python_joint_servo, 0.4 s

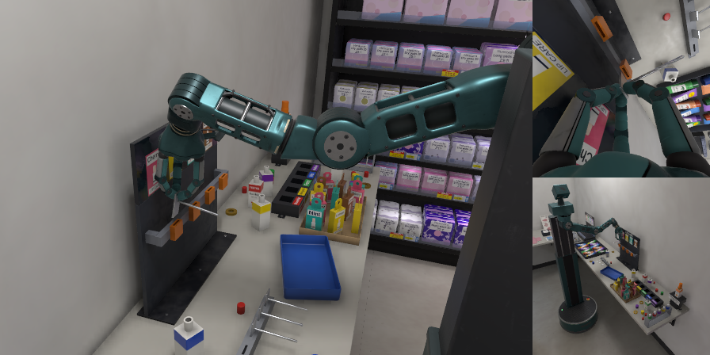R joints -98 59 49 -38 -84 -112, 60 635 299, 0 15 -99, -88 -48 -8, 0, tips 0 -6 151, 10 6 152, -5 3 151. Torso joints 832. Base. Camera -679 244 708, 88 23 -41, 28 -96 5
arm.servo_j([-1.715, 1.035, 0.858, -0.671, -1.472, -1.960])
arm.gripper.move(0.000)
arm.move_thumb(0.000, -0.006, 0.151)
arm.move_index(0.010, 0.006, 0.152)
arm.move_middle(-0.005, 0.003, 0.151)
torso.move(0.832)
base.move(0.000, 0.000, 0.000)

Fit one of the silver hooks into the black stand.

arm.servo_j([-1.719, 1.009, 0.878, -0.675, -1.466, -1.956])
arm.gripper.move(0.016)
arm.move_thumb(0.000, 0.012, 0.140)
arm.move_index(-0.015, -0.008, 0.134)
arm.move_middle(0.018, -0.010, 0.133)
